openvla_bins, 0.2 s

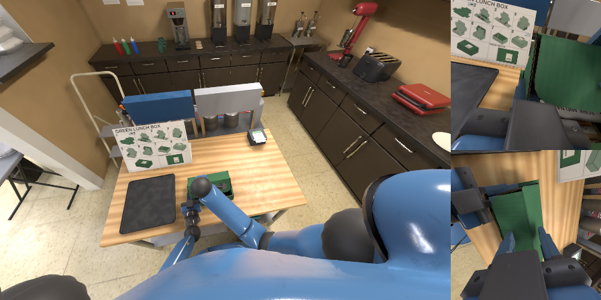R -106 181 765, -8 20 98, -18 -97 19, 51. L -194 228 837, -20 -68 70, 98 -16 12, 6. Base. Camera 897, 0 -61 -79

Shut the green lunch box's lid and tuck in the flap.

127 126 137 127 128 128 140 128 127 127 128 128 128 10 128 128 128
